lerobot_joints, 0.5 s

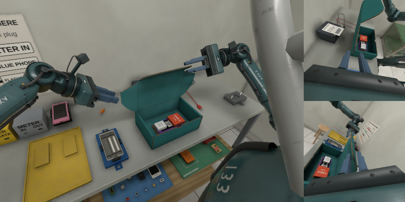R joints 49 40 -19 92 -62 76 -100, 512 -149 252, 12 97 -19, 63 7 77, 19. L joints 91 57 -85 94 -46 58 -57, 509 141 183, 11 -82 -57, -99 -13 -1, 26. Torso joints 293. Base. Camera 79 184 499, 72 -31 -62, -37 -93 4
{"right_j1.pos": 49.3, "right_j2.pos": 39.6, "right_j3.pos": -19.4, "right_j4.pos": 91.6, "right_j5.pos": -62.3, "right_j6.pos": 75.7, "right_j7.pos": -99.9, "right_grip.pos": 17, "left_j1.pos": 90.7, "left_j2.pos": 56.6, "left_j3.pos": -85.1, "left_j4.pos": 94.0, "left_j5.pos": -46.1, "left_j6.pos": 58.2, "left_j7.pos": -56.5, "left_grip.pos": 24, "t1.pos": 293.0, "forward.pos": 0.0, "left.pos": 0.0, "turn_left.pos": 0.0}

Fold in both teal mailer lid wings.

{"right_j1.pos": 50.3, "right_j2.pos": 46.0, "right_j3.pos": -15.2, "right_j4.pos": 84.0, "right_j5.pos": -56.4, "right_j6.pos": 85.6, "right_j7.pos": -102.6, "right_grip.pos": 22, "left_j1.pos": 90.6, "left_j2.pos": 56.6, "left_j3.pos": -85.1, "left_j4.pos": 93.9, "left_j5.pos": -46.1, "left_j6.pos": 58.2, "left_j7.pos": -56.6, "left_grip.pos": 24, "t1.pos": 293.0, "forward.pos": 0.0, "left.pos": -0.1, "turn_left.pos": 0.0}
